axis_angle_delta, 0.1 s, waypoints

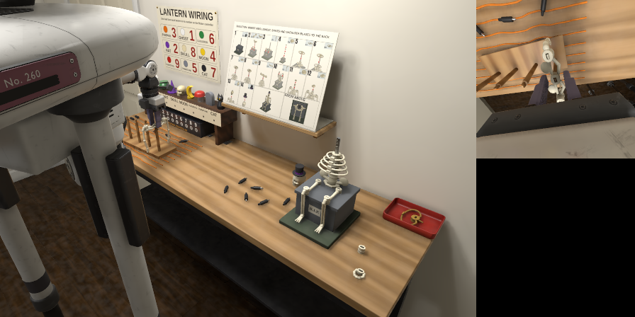R 819 259 942, 1 -1 -100, -31 -95 0, 31. Base. Camera -223 -500 1482, 81 31 -50, 35 -94 -2

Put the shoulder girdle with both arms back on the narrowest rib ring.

position: 0.0 0.0 0.0; gripper: 1.3
base: 0.0 0.0 0.0
